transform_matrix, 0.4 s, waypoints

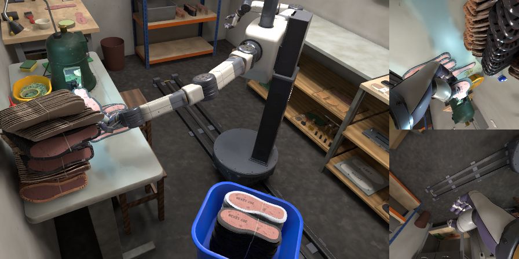R 460 -566 885, 92 -23 -31, -30 7 -95, 21, tips 15 29 124, 21 64 125, 3 65 125, -12 65 122, -28 67 109. L 508 818 907, 98 -13 12, -12 -4 99, 0, tips 15 -36 124, 22 -51 125, 4 -51 124, -12 -50 121, -28 -49 109. Base. Camera -265 1539 1706, 30 -70 -65, -89 -45 6
right matrix: -0.239 -0.304 0.922 0.460 -0.971 0.071 -0.228 -0.566 0.003 -0.950 -0.312 0.885; gripper: 0.021; thumb: 0.015 0.029 0.124; index: 0.021 0.064 0.125; middle: 0.003 0.065 0.125; ring: -0.012 0.065 0.122; little: -0.028 0.067 0.109
left matrix: 0.125 -0.125 0.984 0.508 0.990 -0.044 -0.131 0.818 0.060 0.991 0.118 0.907; gripper: 0.000; thumb: 0.015 -0.036 0.124; index: 0.022 -0.051 0.125; middle: 0.004 -0.051 0.124; ring: -0.012 -0.050 0.121; little: -0.028 -0.049 0.109
base: 0.000 0.000 0.000

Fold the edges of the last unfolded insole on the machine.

right index: 0.021 0.065 0.125; middle: 0.003 0.064 0.125
left matrix: 0.149 -0.100 0.984 0.508 0.989 -0.003 -0.150 0.811 0.018 0.995 0.098 0.909; gripper: 0.001; thumb: 0.016 -0.049 0.119; index: 0.020 -0.042 0.122; middle: 0.004 -0.050 0.123; ring: -0.012 -0.049 0.120
